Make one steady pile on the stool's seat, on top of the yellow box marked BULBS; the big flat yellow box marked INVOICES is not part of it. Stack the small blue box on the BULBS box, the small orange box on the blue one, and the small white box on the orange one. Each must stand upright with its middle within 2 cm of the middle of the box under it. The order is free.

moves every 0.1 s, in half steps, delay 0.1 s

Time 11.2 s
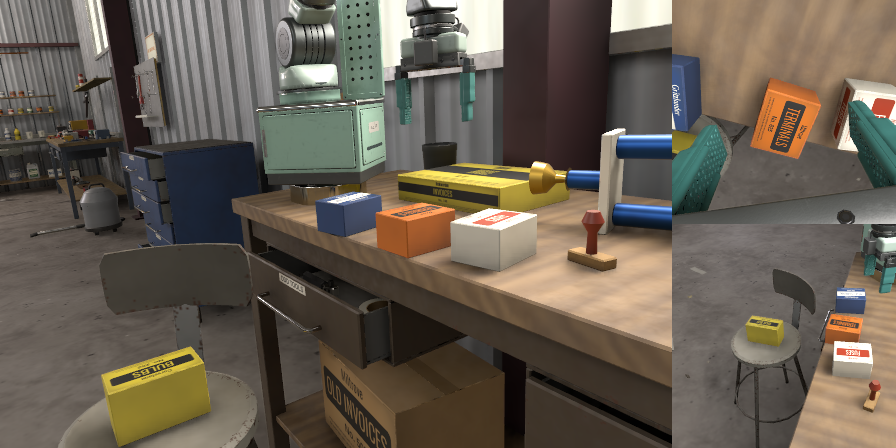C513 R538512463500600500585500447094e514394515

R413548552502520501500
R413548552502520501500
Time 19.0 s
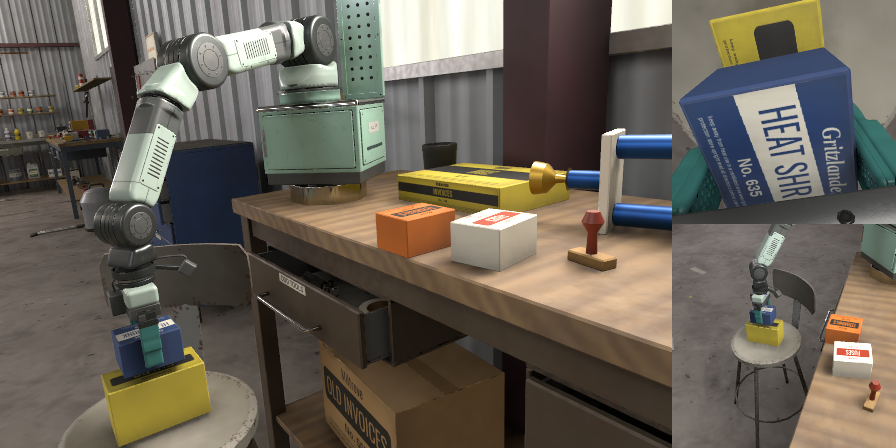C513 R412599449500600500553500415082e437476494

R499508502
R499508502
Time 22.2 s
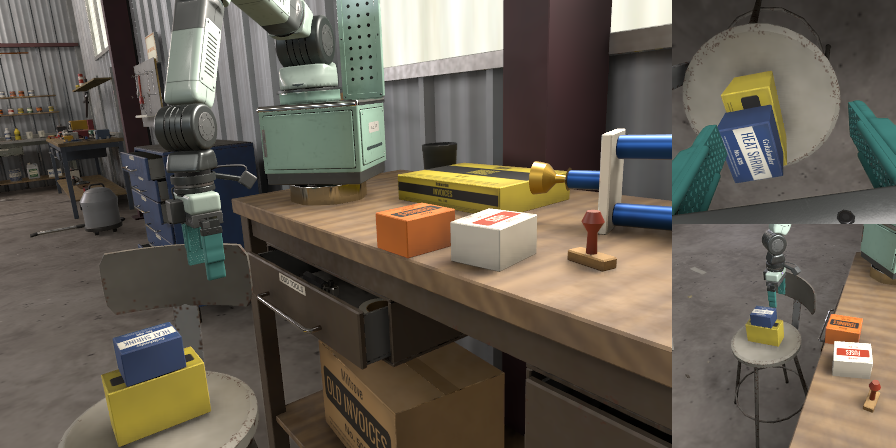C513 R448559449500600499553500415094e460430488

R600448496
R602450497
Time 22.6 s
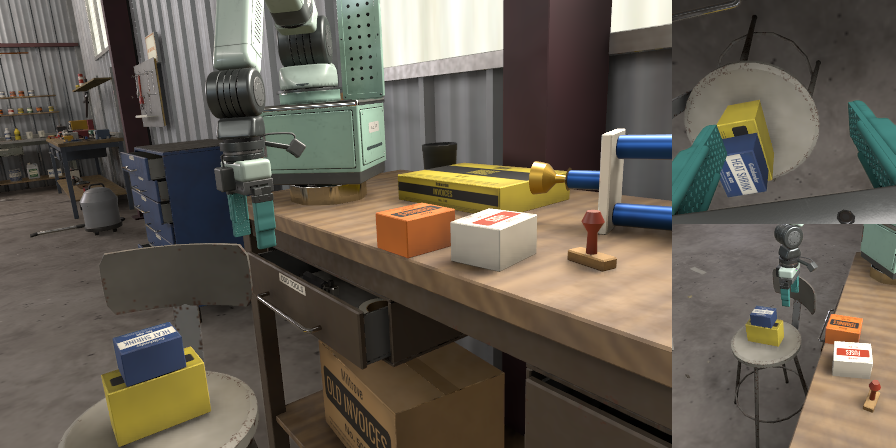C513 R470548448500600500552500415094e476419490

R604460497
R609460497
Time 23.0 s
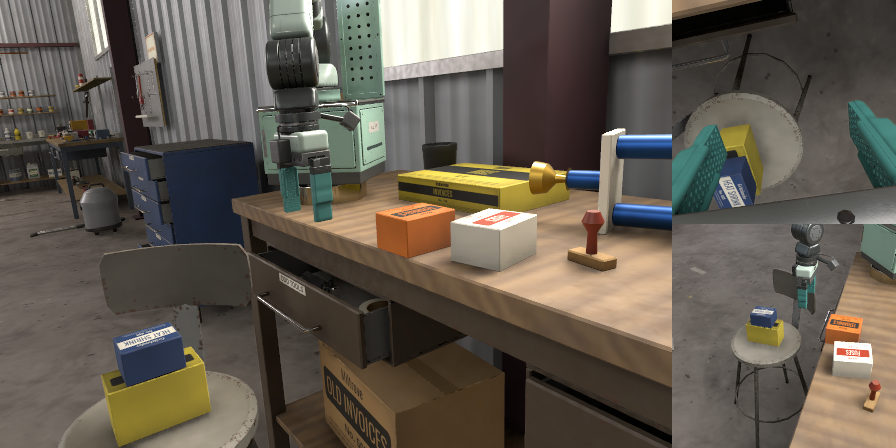C513 R493540447500600500552500415094e492413493

R610470496
R612476497500502500500e565496516
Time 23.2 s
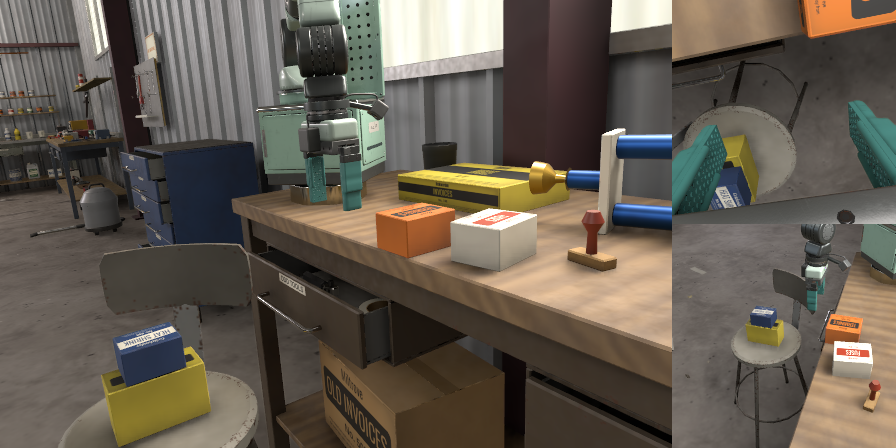C513 R504537447500600500552500415094e500412495

R613482495
R600492496
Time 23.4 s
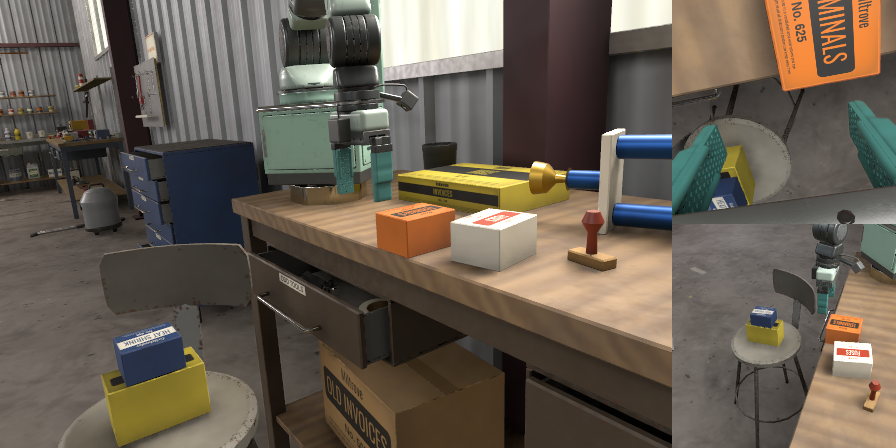C513 R516534446500600500552500414094e507412496

R580500497
R559508499
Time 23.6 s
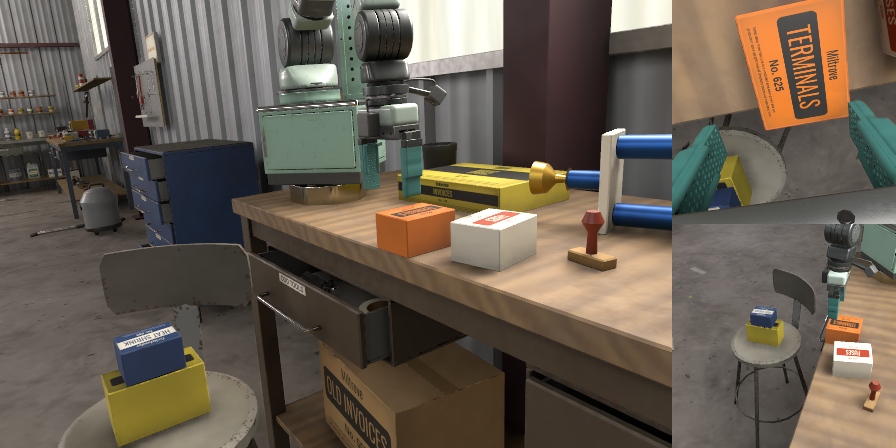C513 R525534446500600500552500414094e512413497

R534514499
R517512500
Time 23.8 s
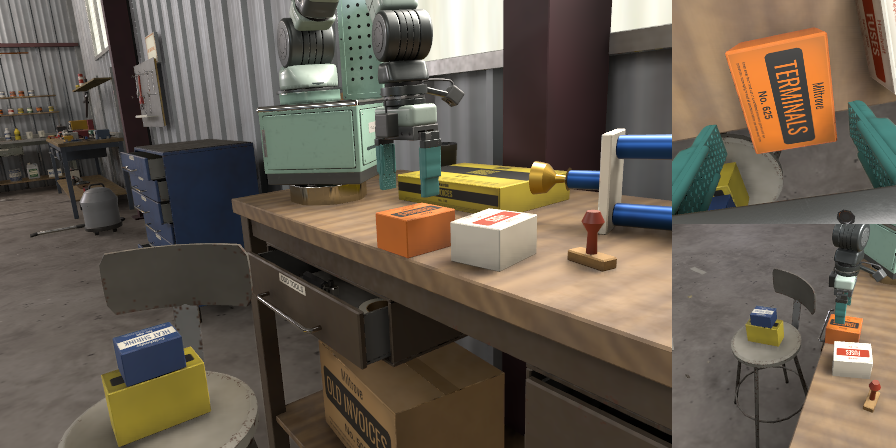C513 R530536446500600500552500414094e515415497

hold
hold
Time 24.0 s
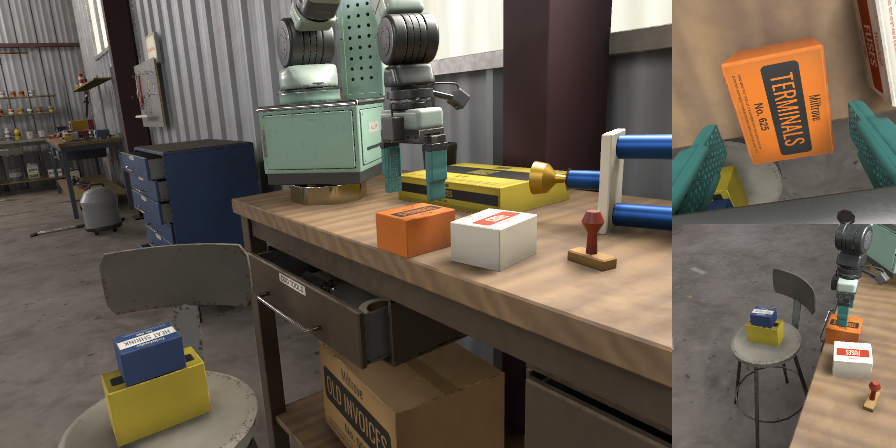C513 R530536446500600500552500414094e515415497

hold
R498516499
R498534499
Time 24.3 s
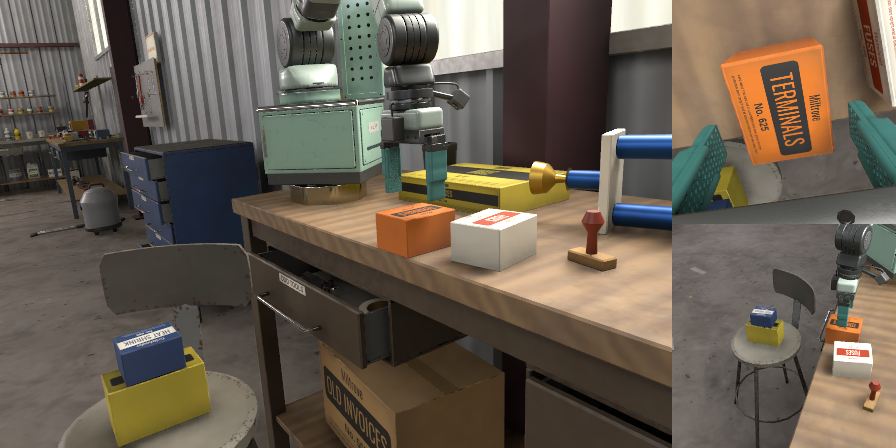C513 R530537446500600500552500414094e515416496

R500552500
R500558500
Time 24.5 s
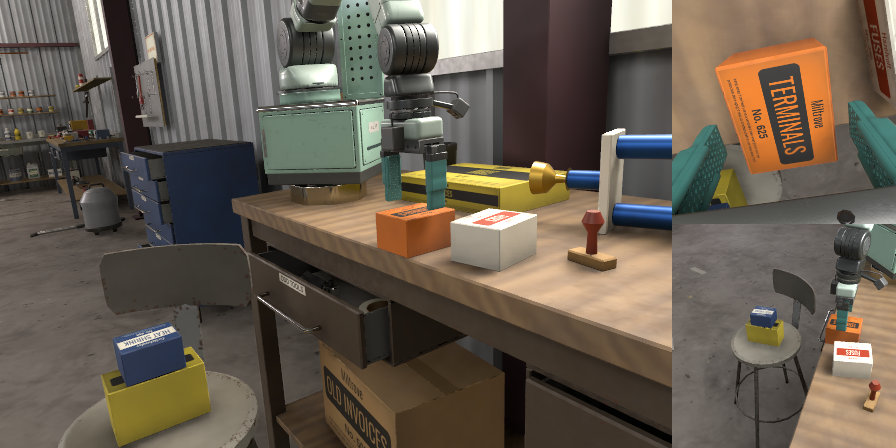C513 R530543446500600500552500414094e516420494

R499556502
R500548500
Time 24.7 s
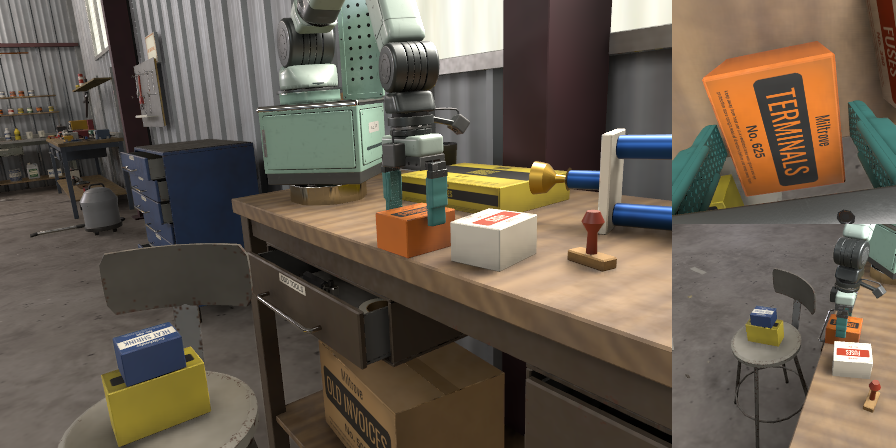C513 R530549446500600500552500414094e517424492

R501534498
R500524500
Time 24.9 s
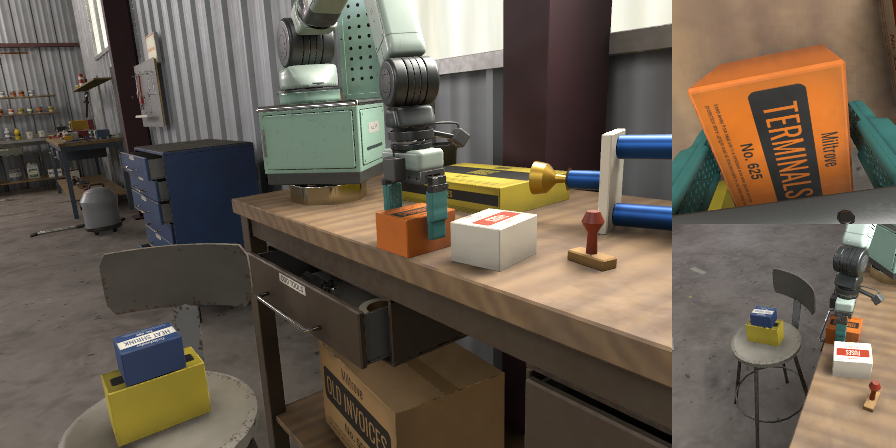C513 R530553446500600500552500414094e517427491

hold
R500504500
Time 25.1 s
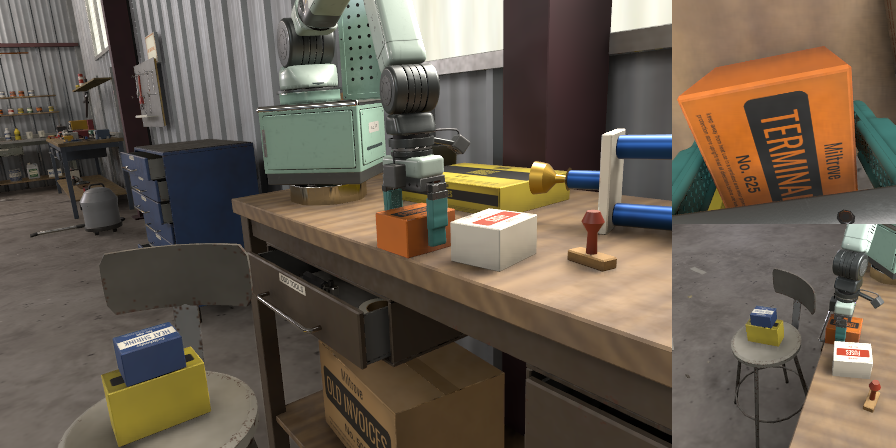C513 R530555446500600500552500414094e517429491

hold
R500500500500500500497
hold
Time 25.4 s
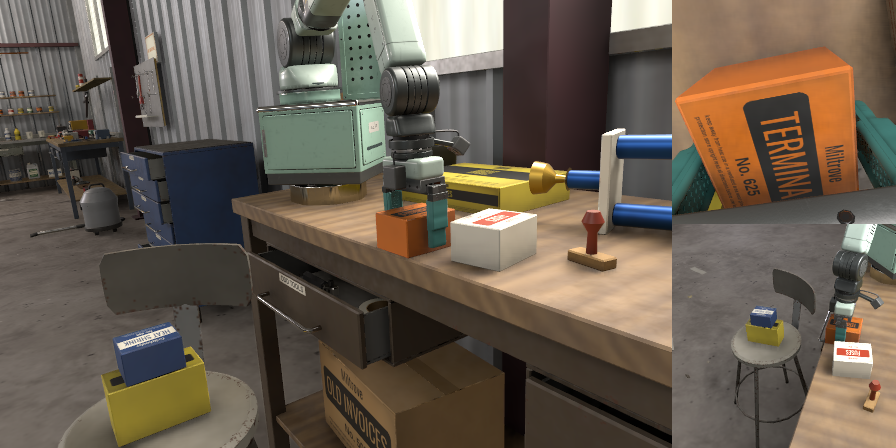C513 R530555446500600500552500414094e517429491

hold
R500500500500500500497
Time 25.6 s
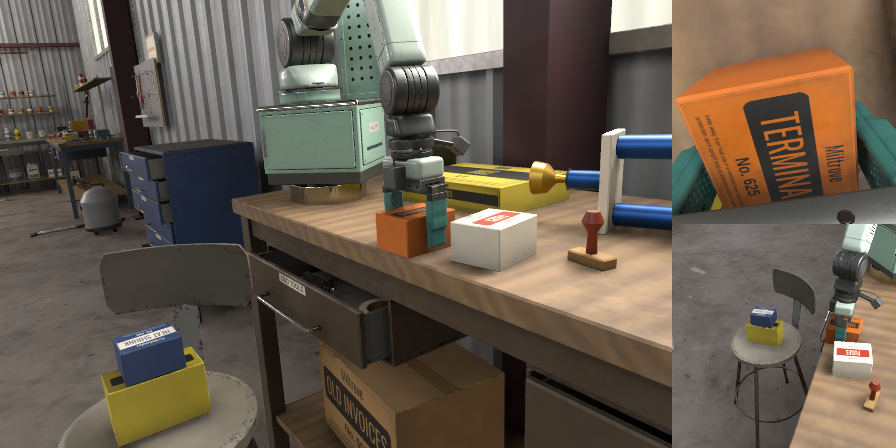C513 R530555446500600500552500414091e517429491

hold
R500500500500500500497
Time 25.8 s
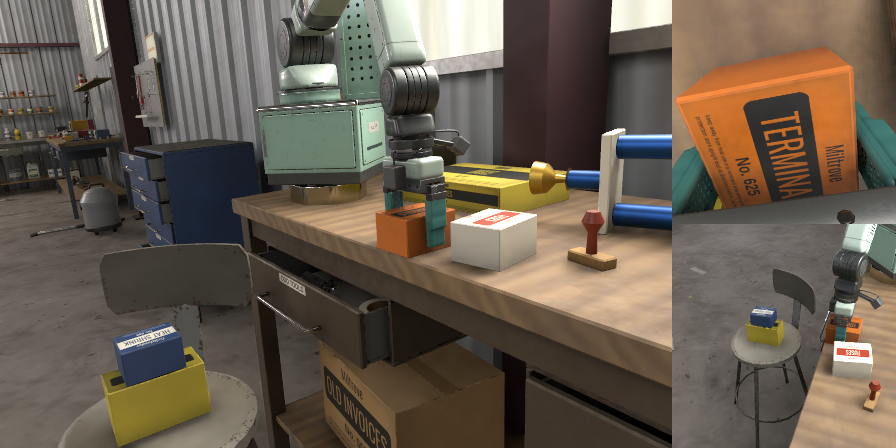C513 R530555446500600500552500414088e517429491

hold
R500500500500500500497
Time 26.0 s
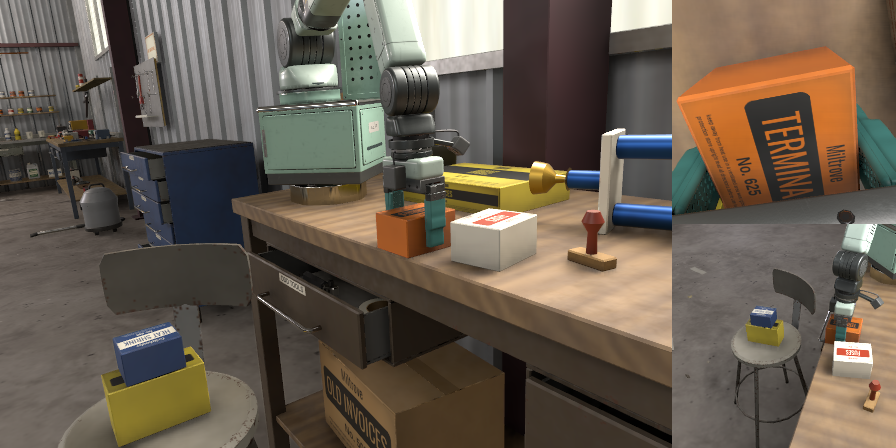C513 R530555446500600500552500414085e517429491

hold
R500500500500500500497
